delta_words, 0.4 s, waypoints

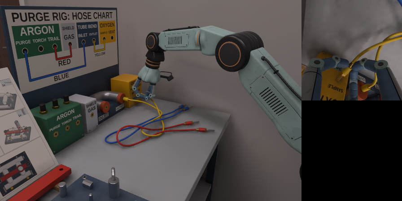R -23 365 969, -22 97 10, -41 1 -91, 6, tips 0 -15 133, 5 5 131, -6 8 131. Base. Camera 419, 1 36 93, 100 -2 0

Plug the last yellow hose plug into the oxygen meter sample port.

R left 8 down 2 away 3 tipaway 0 open 8t500523483i477485475m522482474 B500500500
